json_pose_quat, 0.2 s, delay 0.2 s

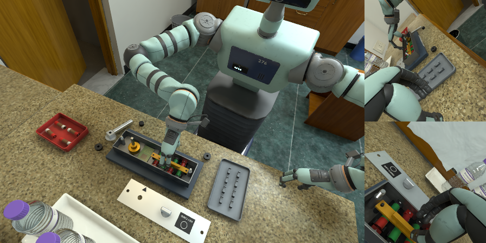R 607 -74 81, 5 1 -100, 99 10 5, 19, tips 13 24 104, 20 55 106, 5 55 105. L 489 281 112, 1 0 -100, -29 96 0, 34, tips 13 -16 105, 20 -62 105, 5 -63 105. Base. Camera 852 72 646, -56 -27 -79, -52 85 8
{"right": {"position": [0.607, -0.074, 0.081], "rotation": [0.015, 0.672, 0.740, 0.020], "gripper": 0.019, "thumb": [0.013, 0.024, 0.104], "index": [0.020, 0.055, 0.106], "middle": [0.005, 0.055, 0.105]}, "left": {"position": [0.489, 0.281, 0.112], "rotation": [0.003, -0.149, 0.989, -0.001], "gripper": 0.034, "thumb": [0.013, -0.016, 0.105], "index": [0.020, -0.062, 0.105], "middle": [0.005, -0.063, 0.105]}, "base": [0.000, 0.000, 0.000]}

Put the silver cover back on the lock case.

{"right": {"position": [0.676, -0.037, 0.091], "rotation": [0.008, 0.669, 0.743, 0.009], "gripper": 0.024, "thumb": [0.013, 0.021, 0.104], "index": [0.020, 0.058, 0.105], "middle": [0.005, 0.058, 0.105]}, "left": {"position": [0.489, 0.282, 0.111], "index": [0.020, -0.063, 0.105], "middle": [0.005, -0.062, 0.105]}}
